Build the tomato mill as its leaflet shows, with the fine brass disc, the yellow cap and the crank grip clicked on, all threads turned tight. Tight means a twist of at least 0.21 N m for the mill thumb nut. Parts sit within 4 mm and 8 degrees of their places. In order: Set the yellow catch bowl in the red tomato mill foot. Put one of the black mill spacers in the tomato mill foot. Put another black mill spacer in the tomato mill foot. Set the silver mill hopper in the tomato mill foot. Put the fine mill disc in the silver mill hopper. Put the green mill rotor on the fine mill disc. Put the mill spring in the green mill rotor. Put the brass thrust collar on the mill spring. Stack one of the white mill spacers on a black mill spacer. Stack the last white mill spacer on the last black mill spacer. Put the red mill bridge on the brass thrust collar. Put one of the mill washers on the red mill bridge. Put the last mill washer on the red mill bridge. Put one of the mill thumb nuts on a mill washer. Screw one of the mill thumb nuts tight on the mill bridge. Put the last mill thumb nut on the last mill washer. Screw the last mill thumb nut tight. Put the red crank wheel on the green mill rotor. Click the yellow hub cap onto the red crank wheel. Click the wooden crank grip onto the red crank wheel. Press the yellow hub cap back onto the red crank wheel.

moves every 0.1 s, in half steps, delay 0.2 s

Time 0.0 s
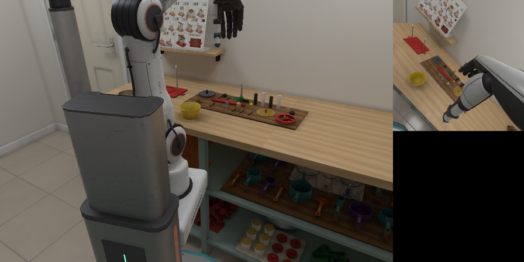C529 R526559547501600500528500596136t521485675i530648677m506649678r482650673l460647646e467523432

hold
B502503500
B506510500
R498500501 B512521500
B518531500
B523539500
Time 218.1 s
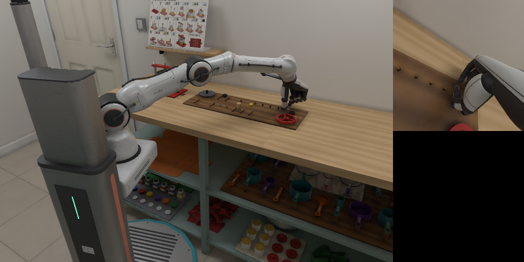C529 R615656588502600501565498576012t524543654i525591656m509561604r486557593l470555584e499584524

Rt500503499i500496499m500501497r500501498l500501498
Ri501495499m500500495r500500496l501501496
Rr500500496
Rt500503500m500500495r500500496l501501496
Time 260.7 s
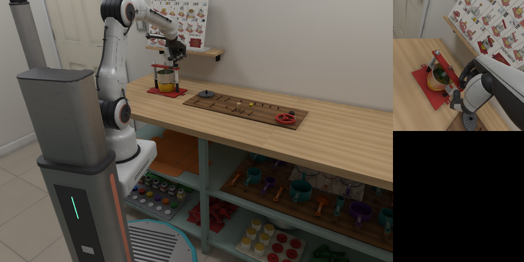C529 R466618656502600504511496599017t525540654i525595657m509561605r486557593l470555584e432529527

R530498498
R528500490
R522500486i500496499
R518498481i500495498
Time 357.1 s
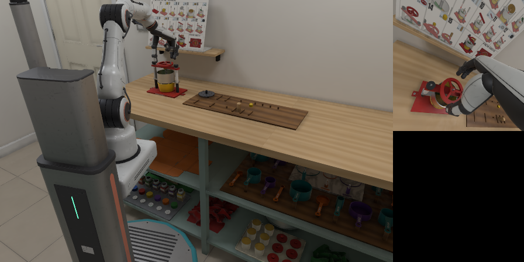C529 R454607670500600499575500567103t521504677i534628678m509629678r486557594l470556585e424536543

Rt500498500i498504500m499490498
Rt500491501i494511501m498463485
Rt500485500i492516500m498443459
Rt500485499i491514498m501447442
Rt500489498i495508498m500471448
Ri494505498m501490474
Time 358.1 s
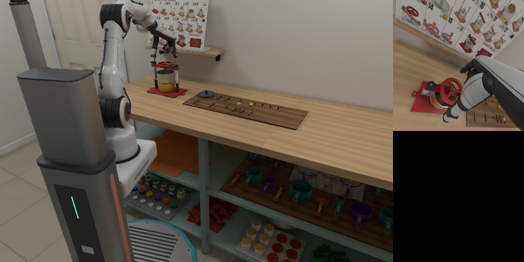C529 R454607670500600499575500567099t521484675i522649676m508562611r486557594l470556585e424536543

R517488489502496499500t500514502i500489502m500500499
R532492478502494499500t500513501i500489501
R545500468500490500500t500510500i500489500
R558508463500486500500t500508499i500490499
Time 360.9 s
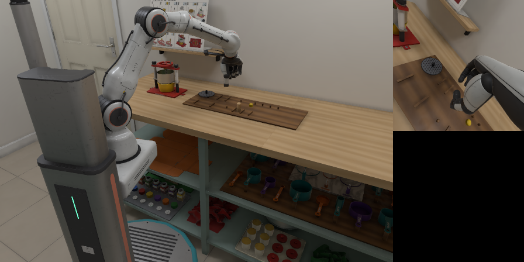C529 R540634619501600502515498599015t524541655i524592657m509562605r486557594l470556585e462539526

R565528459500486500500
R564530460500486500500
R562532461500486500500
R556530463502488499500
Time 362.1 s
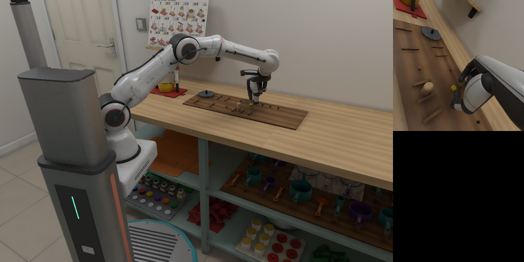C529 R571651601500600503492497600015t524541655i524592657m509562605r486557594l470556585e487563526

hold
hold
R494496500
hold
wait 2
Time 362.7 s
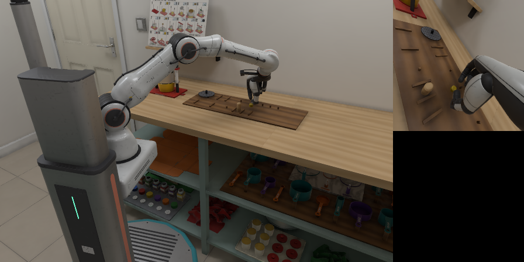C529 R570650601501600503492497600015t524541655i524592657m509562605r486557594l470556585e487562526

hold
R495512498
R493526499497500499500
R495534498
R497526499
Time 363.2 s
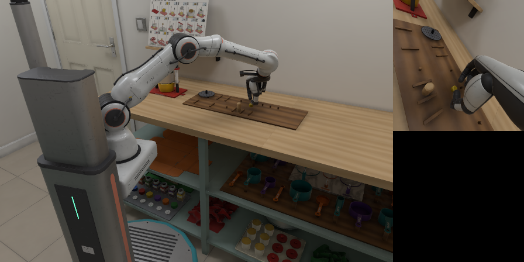C529 R570652601500600503492497600015t524541655i524592657m509562605r486557594l470556585e487562526

R497516499
R497504499
hold
hold
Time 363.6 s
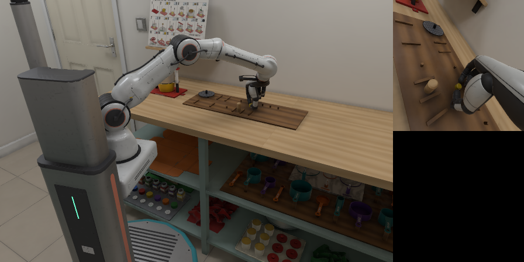C529 R570658601501600502492498600015t524541655i524592657m509562605r486557594l470556585e488564526

Rt500502500i500497500
Rt500504500i501494500
hold
Rt500504500i501494500
Ri500494500
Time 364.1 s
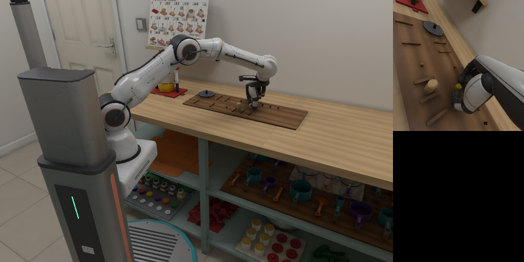C529 R570658601501600502492498600011t524543655i525588657m509562605r486557594l470556585e488564526

Rt500503500i500495500
Rt500499499i500499499
Rt500501498i500498498m500500499r500500499l501500498
Rt501503498i501496498m500499495r500500496l501500496
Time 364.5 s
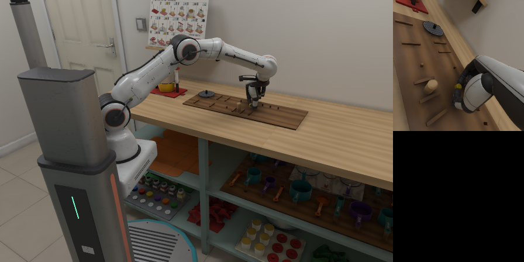C529 R570657601501600502492498600006t524546655i525584657m509562605r486557594l470556585e488564526

hold
Rt501504499i501496499m500500495r500500496l501501496
Rt500505499m500500495r500500496l501501496
Ri500496499r500500496
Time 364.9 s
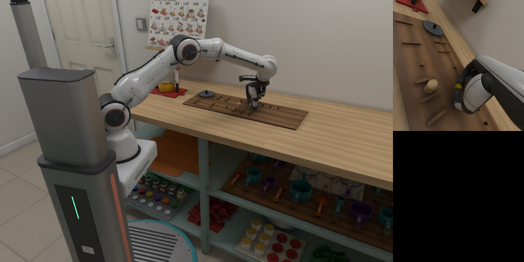C529 R570658601501600502492498600005t525545654i526583656m509561601r486557590l470556581e488564526

R497494499m500500496r500501496l500501497
R494480500m500500496r500501496l500501497
R489462505500498500500
R469444515500496500500i501495498m500501496r499501497l500501497
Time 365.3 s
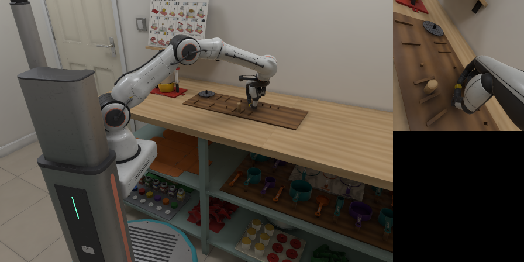C529 R570657601501600502492498600004t524546654i525583657m509561596r486557585l470557577e488564526

R451438527500494500500
R433438537500494500500
R425444543498494501500t501504499m500501499r500502498l500501499
R420446547498492501500
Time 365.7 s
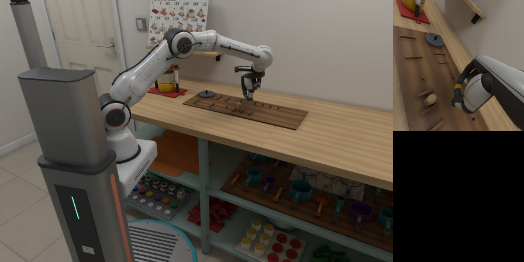C529 R562646606501600502489498599005t524546654i526582657m509562591r486558582l469558574e483558527

R418448548501490502500
R417452546501492502500
R417456546501492502500
R416456548500490500500
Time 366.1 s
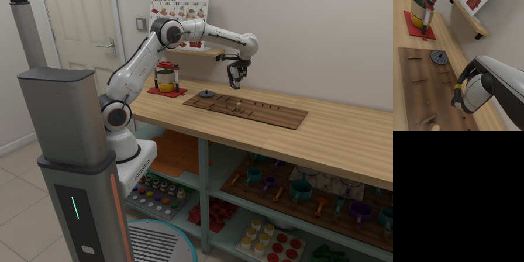C529 R546635616501600502483498599005t524546655i526582657m509563590r486560580l469559573e473549529

R417458546500492500500
R414458547501492502500
R415462547501492502500
R414462549501490502500
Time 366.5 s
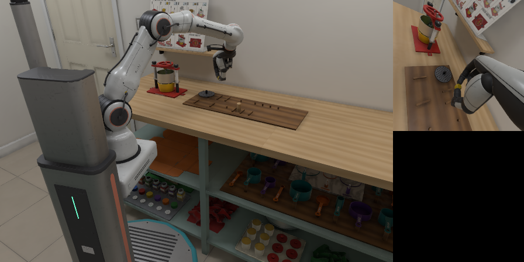C529 R528626626501600502477498597005t524546655i526582657m509563590r486560580l469559573e463542530

R413464550501490502500
R414464549501492502500
R414466549501492502500
R413468550502490499500
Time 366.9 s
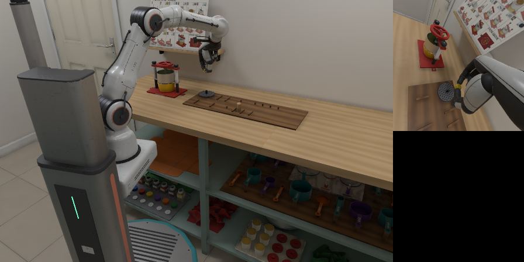C529 R509619637501600502471498596005t524546655i526582657m509563590r486560580l469559573e455539532

R413470550502490499500
R413470550501492502500
R416472548501492502500
R414476549501490502500
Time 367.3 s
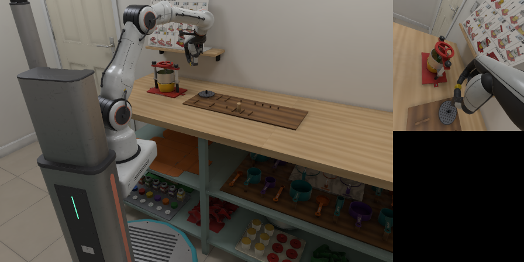C529 R491612649501600502464498593005t524546655i526582657m509563590r486560580l469559573e449537535

R413480550503490501500
R413484550503492501500
R413488550501492502500
R417498546500492500500
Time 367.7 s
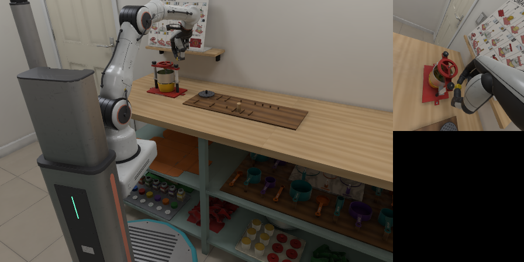C529 R472608660500600502458498591005t524546655i526582657m509563590r486560580l469559573e444538539

R426508542502492499500
R451518527
R473522513503498501500
R493516503
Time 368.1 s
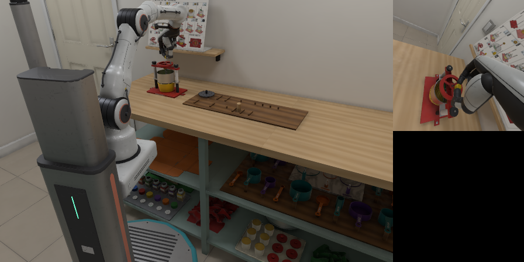C529 R455608670501600502453499588005t524546655i526582657m509563590r486560580l469559573e439541545

hold
hold
R500498496501500502500
hold
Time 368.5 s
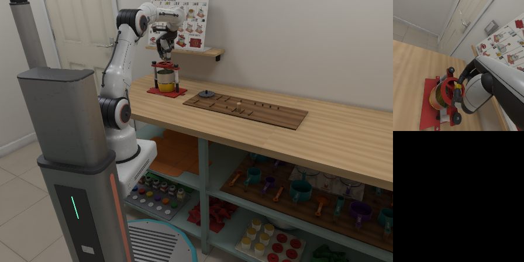C529 R453611671501600502452498588005t524546655i526582657m509563590r486560580l469559573e438542547

hold
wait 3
R503498497
hold
hold
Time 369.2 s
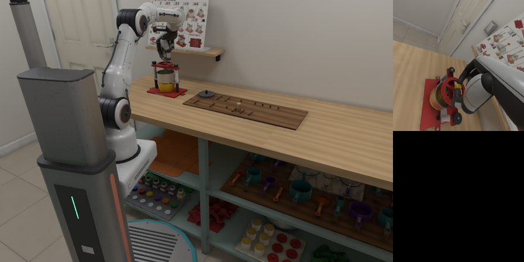C529 R453611671500600503452498588005t524546655i526582657m509563590r486560580l469559573e439541547

R501498497
hold
R501500497
R500502500
R500506500
R500508500
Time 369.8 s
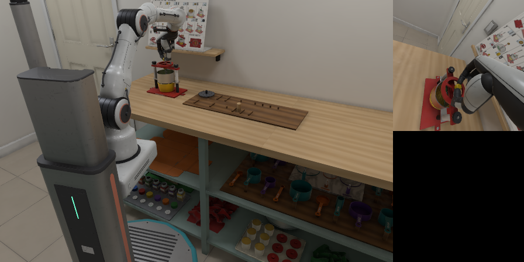C529 R454612671500600503452498588005t524546655i526582657m509563590r486560580l469559573e439541547

R501508497
R501506497
R501506497
R499508498
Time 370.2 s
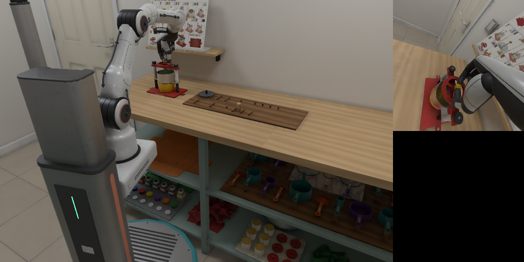C529 R454614671500600502452498588005t524546655i526582657m509563590r486560580l469559573e439542547

R499508498
hold
R501500497
hold
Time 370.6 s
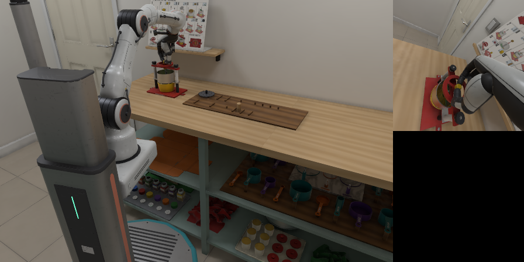C529 R454615671500600503452498588005t524546655i526582657m509563590r486560580l469559573e439542547

hold
Rt500502500i500498499
Rt499500500i500499500
Rt500499500i500501500
Rt500498500i500502500
Rt501498500i500503500
Rt500497500i499503500
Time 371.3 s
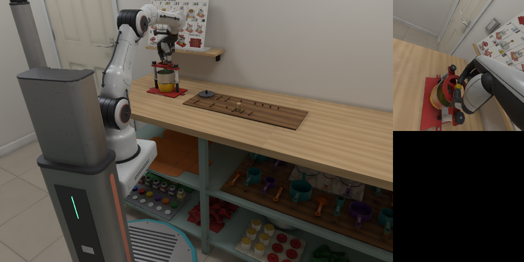C529 R454615671500600503452498588007t524545655i525583657m509563590r486560580l469559573e439542547

Rt500496500i499506500m500499506r500499502l500499502
Rt500499500m500498510r500498509l501497507
Rt500501500m500498510l500498505
Rm500500508r500499505l501497505
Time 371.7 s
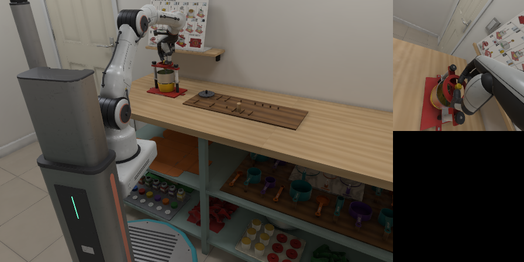C529 R454616671500600502452498588012t524542655i525587657m509563591r486560581l469559573e439542547

Rt500502500m500500503r500500503l501498504
Rm500500503r500500503l501498504
R501492497m500501503l501500503
R501482497r500500503
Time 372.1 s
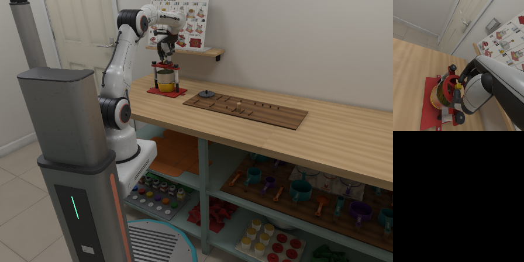C529 R454616671500600503452498588012t524543655i524590657m509561603r486558589l470555580e439542547

R501474497499500498500l500501502
R501474497r500499502
R501480497
hold
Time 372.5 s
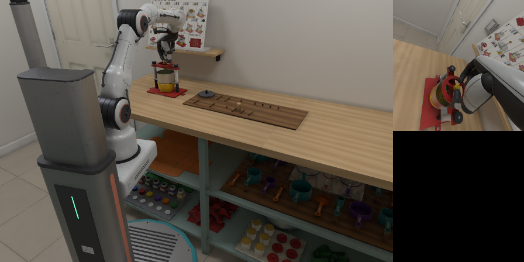C529 R454613671500600502452498588012t524543655i524591657m509562605r486558593l470555584e439542547

R501496497
hold
hold
Rt500505500i501494500
hold
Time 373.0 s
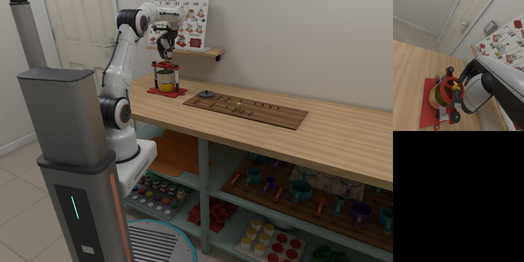C529 R454610671501600502452498588012t524543655i524591657m509562605r486557594l470556585e439542547

Ri501494500
Rt500503499i501494499
Rt500502500i501494500
Rt500502500i500494500
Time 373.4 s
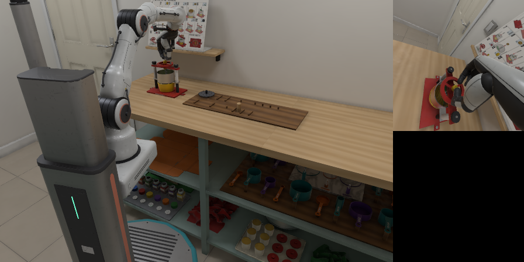C529 R454610671501600502452499588004t525548655i526584657m509562605r486557594l470556585e439542547

Rt500503500i500495500
Rt500504500i500494500
Rt500504500
Rt500504500
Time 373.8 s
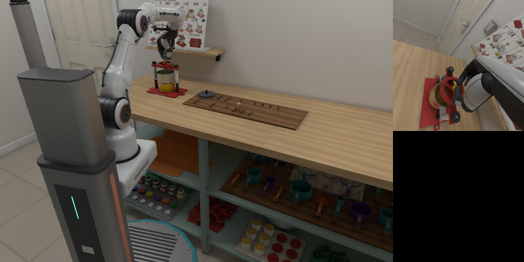C529 R454610671501600502452499588000t525551655i526578657m509562605r486557594l470556585e439542547

Rt500505500i500499499
R499502498
R499504498t500501499i500499499
R499506498t500501498i501497498m499500498r500500498l501500499
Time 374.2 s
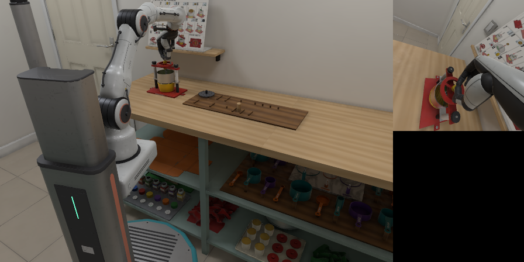C529 R454611671501600502452498588000t525556655i526575657m509562605r486557594l470556585e439542547

R501504497m500500495r500500496l501500496
R501504497t500502499r500500496
R501506497m500500495r500500496l500500496
R499508498m500500496r499501497l500501497
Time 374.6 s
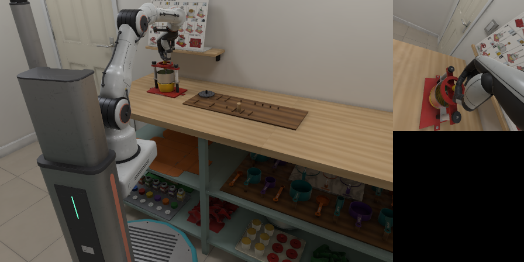C529 R454612671501600502452498588000t524556654i527574656m509562602r486557591l470556582e439542547

R501508497i500498500r499501497
R500512496t500504499i500496499r499502498
R500514496t501507497i501493497m500500497r500501497l500501497
R501516497m500500496r500501496
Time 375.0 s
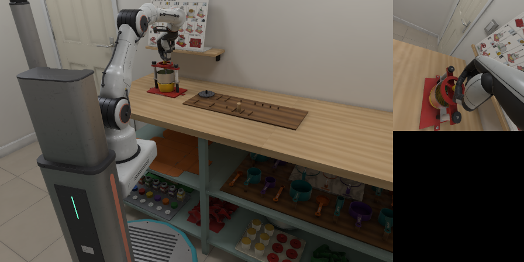C529 R454612671501600502452498588000t524556654i527573655m509562598r486557587l470557579e439542547

R501518497m500500496r500501496l501501497
R501520497i501494498m500500496r500501496l501501497
R501522497m500501496l500501497
R501524497r500501497
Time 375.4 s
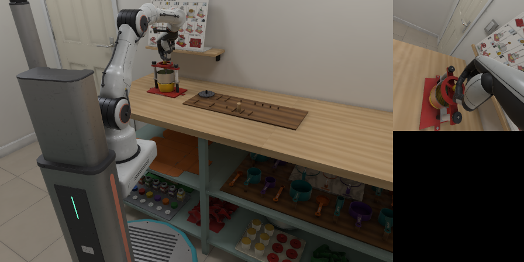C529 R454613671500600503452498588000t524557653i527572655m509562594r486559583l469558576e439542547

R501526497m500501498r500502498l500501498
R503528497
R503530497r499502499
Rm500500499
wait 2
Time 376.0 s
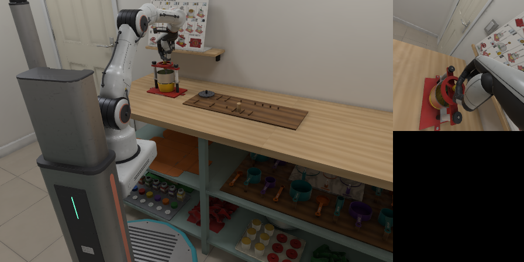C529 R454613671500600503453498588000t524556652i527572654m509564589r485561579l469560572e439542547

R500522496t501505499i500497499m500500501r500500501l501499501
R500516496t501496501i499506501m500500503r500499502l502497503
R501508497t500486504i497516502m500498509r500498507l501497506
R501498497t500483503i498517502m499498514r500497508l501497511
R502482495t500483503i497519503
R506468489502502499500t500486503i499508501m499500507r500500503
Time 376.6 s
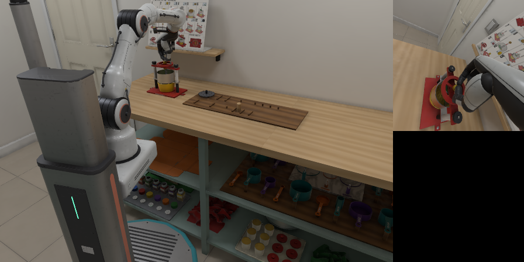C529 R454613671501600502452498588000t525552653i526582655m509562595r486559584l470556576e439542547

R520460474502506499500t500496500m500500503r500500503
R537466458500510500500t500501500i500499500r500500503
R556480442498516501500t500503499r500500503l500500501
R566492429498520501500r500500503
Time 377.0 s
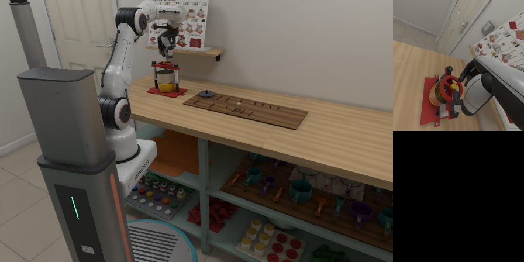C529 R457607668501600503455498589019t524537655i524594657m509561605r486558590l470555584e439540544

R572502424500520500500r500499502
R575510425499520498500
R576516427497522499500
R574518428496522500500
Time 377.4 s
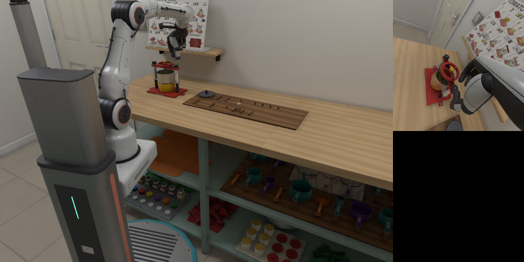C529 R472606653501600503468498595016t524540655i524593657m509561605r486558593l469555585e439533533

R576522427497520499500
R576524429497520499500
R577526431497522499500
R576526433497520499500
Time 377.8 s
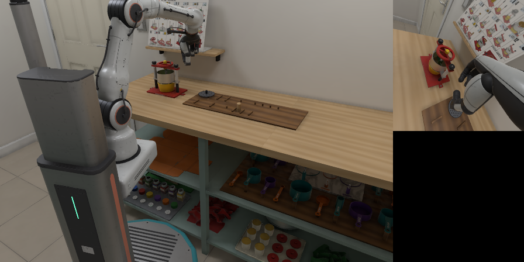C529 R488611637501600502484498599016t524540655i524593657m509561605r486557594l469555585e439529523

R576528433497520499500
R576528433497520499500
R576530433497520499500
R577532435497520499500
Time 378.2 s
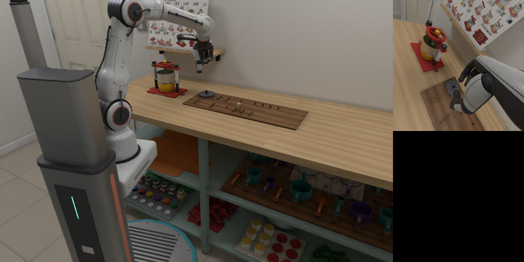C529 R504617623500600501500499600016t524540655i524593657m509561605r486557594l469555585e440528518

R579534436497522499500
R578534437497522497500
R576536438497520499500
R578538439497520499500
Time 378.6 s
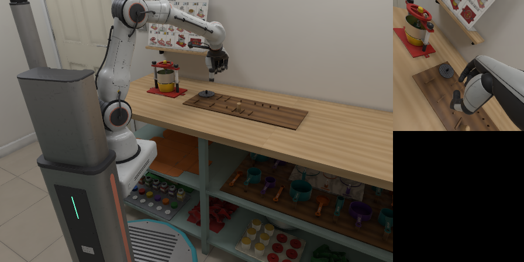C529 R521624609500600500516500599016t524540655i524593657m509561605r486557594l469555585e444528515

R577540441499520498500
R575540442498520496500
R573544446497520499500
R568544450497518499500
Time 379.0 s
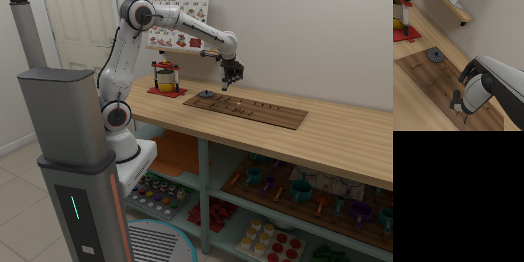C529 R538633596500600499530501595016t524540655i524593657m509561605r486557594l469555585e451530514

R552540463499514498500
R530532479498508496500
R513518490
hold
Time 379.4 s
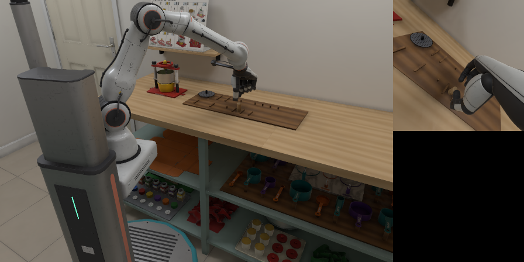C529 R551642587499600498542502591016t524540655i524593657m509561605r486557594l469555585e458534514

hold
hold
hold
hold
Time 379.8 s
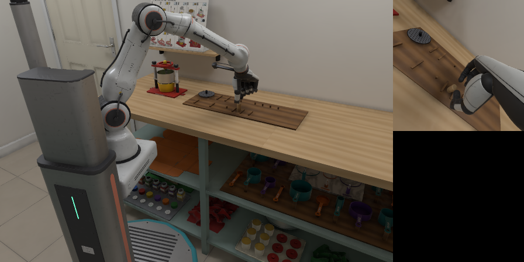C529 R552643586500600497542502591016t524540655i524593657m509561605r486557594l469555585e460534515

R496498502
hold
R496498500
hold
hold
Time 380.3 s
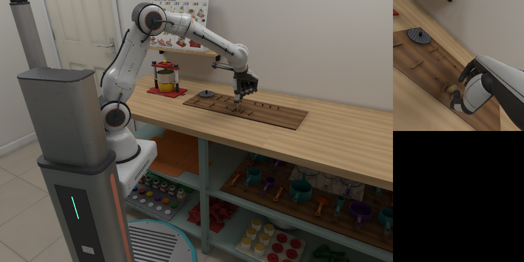C529 R552644586500600497542502591016t524540655i524593657m509561605r486557594l469555585e460534515

hold
R498510501504502500500
R496522502
R497532499502502499500
R499532498
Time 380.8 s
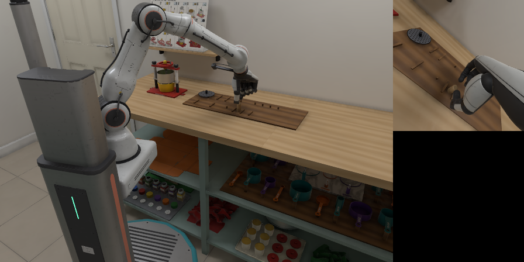C529 R552645586500600499543501590016t524540655i524593657m509561605r486557594l469555585e460534515

R497530499
R497522499
R497510499
hold
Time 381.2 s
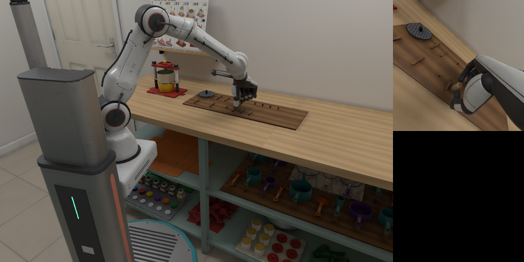C529 R552652586500600499543501590016t524540655i524593657m509561605r486557594l469555585e462536516

R499498498
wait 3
Rt500504500i501495500
hold
Rt500504500i501495500
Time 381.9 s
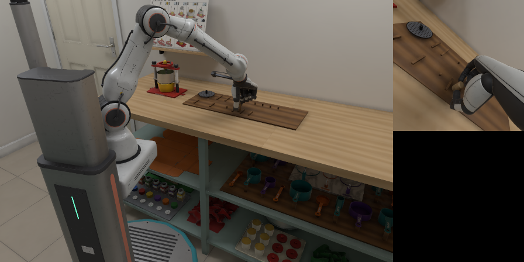C529 R552653586501600499543501590016t524540655i524593657m509561605r486557594l469555585e462536516

Rt500503500i500495500
Ri500495500
Rt500502500i500495500
Rt500499499i500498499
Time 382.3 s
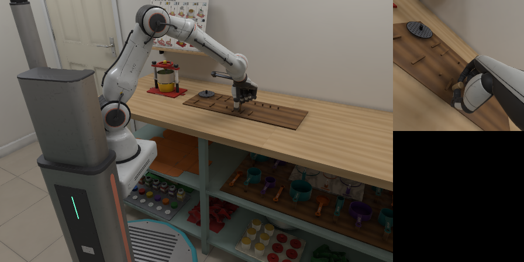C529 R552653586501600499543501590008t525545655i525587657m509561605r486557594l469555585e462536516

Rt500503498i500496497m500501498r500500498l501501498
Rt500507497i501493496m500500495r500500496l501501496
Rt501508497r500500496
Rt501509497i501492497m500500495r500500496l501501496
